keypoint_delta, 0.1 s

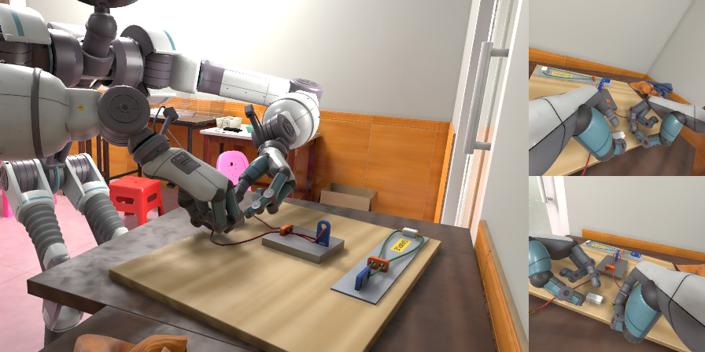R -66 278 709, 24 93 27, 83 -5 -55, 0, tips 24 47 133, 28 66 135, 9 56 79. L -25 250 773, -59 56 -59, -71 -1 70, 15, tips 22 -33 153, 23 -83 155, 8 -54 93. Base. Camera 1078, 1 24 97, 100 -6 0

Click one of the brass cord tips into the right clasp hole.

R499501497502498507503498507t501504498i501495497m500500500 L490503504511500482524500483t500500500i500500500m500500500 B500500500
